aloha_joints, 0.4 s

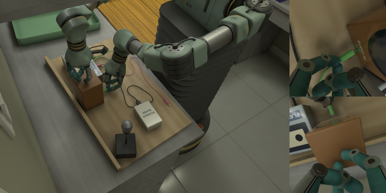R joints 91 -4 -92 40 -123 109 142, 627 6 939, 0 0 -100, 69 72 0, 23, tips 0 28 102, 13 8 148, -12 8 148. L joints 85 10 -110 97 -147 89 81, 522 3 813, 37 6 -93, 91 16 37, 12, tips 0 -28 102, 7 -1 143, -5 -3 142. Torso joints 351. Base. Camera 786 586 1578, -39 -48 -79, -84 53 10
[1.483, 0.167, -1.924, 1.694, -2.559, 1.547, 1.413, 0.08, 0.000, -0.028, 0.102, 0.007, -0.001, 0.143, -0.005, -0.003, 0.142, 1.583, -0.066, -1.601, 0.693, -2.150, 1.897, 2.487, 0.16, 0.000, 0.028, 0.102, 0.013, 0.008, 0.148, -0.012, 0.008, 0.148, 0.351, 0.000, 0.000, 0.000]

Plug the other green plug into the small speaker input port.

[1.479, 0.169, -1.923, 1.667, -2.561, 1.530, 1.398, 0.00, 0.000, -0.028, 0.102, -0.001, -0.001, 0.139, 0.005, -0.001, 0.136, 1.559, -0.075, -1.605, 0.676, -2.156, 1.876, 2.489, 0.22, 0.000, 0.028, 0.102, 0.012, 0.017, 0.150, -0.014, 0.016, 0.150, 0.351, 0.000, 0.000, 0.000]
